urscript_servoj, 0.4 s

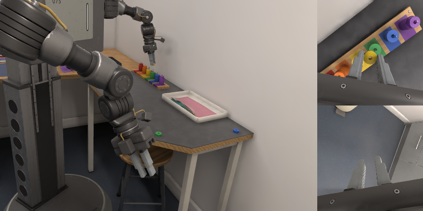R joints 92 24 -123 101 -45 -33 64, 608 -178 91, 52 5 -85, 84 10 53, 21. L joints 93 134 -106 89 -64 7 58, 36 754 116, 26 5 -96, 21 -98 0, 25. Torso joints 743. Base. Camera 918 -718 563, -44 81 -40, 85 51 10
servoj([1.6139, 0.4235, -2.1442, 1.7632, -0.7912, -0.5746, 1.1245]) # right
rq_move(207) # right
servoj([1.6202, 2.3399, -1.8418, 1.5577, -1.1117, 0.1142, 1.0114]) # left
rq_move(197) # left
set_torso([0.743])
set_base([0.000, 0.000, 0.0000])

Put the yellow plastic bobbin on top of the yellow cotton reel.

servoj([1.6164, 0.4237, -2.1432, 1.7643, -0.7939, -0.5726, 1.1264]) # right
servoj([1.6161, 2.3665, -1.8418, 1.4669, -1.1101, 0.1477, 0.9433]) # left
rq_move(220) # left
set_torso([0.742])
set_base([0.000, 0.000, 0.0002])
